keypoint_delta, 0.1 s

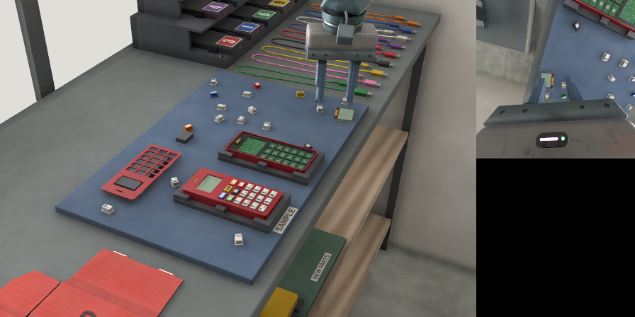R 169 490 911, 0 100 0, -100 0 3, 40. Camera 556, 0 57 82, 100 0 0

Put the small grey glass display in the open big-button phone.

R522513513497500489500500513
